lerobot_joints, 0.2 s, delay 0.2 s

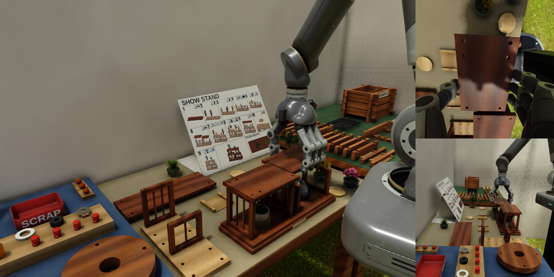R joints 21 10 -7 132 -8 47 148, 392 -165 152, -2 4 -100, -98 21 3, 104, tips 0 -64 176, 30 63 178, 0 63 178, -30 63 178. Torso joints 715. Base. Camera 61 625 524, 60 -72 -35, -78 -63 -3
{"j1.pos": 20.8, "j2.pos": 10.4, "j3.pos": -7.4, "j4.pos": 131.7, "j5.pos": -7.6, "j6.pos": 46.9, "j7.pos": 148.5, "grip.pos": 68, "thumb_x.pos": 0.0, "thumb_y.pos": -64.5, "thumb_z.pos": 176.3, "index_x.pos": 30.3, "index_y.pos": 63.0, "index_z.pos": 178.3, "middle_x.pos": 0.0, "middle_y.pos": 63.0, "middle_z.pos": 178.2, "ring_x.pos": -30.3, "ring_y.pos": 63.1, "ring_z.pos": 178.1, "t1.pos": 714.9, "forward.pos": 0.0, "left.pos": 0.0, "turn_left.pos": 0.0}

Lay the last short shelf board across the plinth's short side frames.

{"j1.pos": 21.1, "j2.pos": 8.3, "j3.pos": -8.1, "j4.pos": 137.1, "j5.pos": -6.4, "j6.pos": 42.6, "j7.pos": 148.9, "grip.pos": 59, "thumb_x.pos": 0.0, "thumb_y.pos": -41.1, "thumb_z.pos": 175.4, "index_x.pos": 30.3, "index_y.pos": 51.2, "index_z.pos": 178.4, "middle_x.pos": 0.0, "middle_y.pos": 50.3, "middle_z.pos": 178.3, "ring_x.pos": -30.3, "ring_y.pos": 49.6, "ring_z.pos": 179.0, "t1.pos": 714.9, "forward.pos": -0.1, "left.pos": 0.0, "turn_left.pos": 0.0}
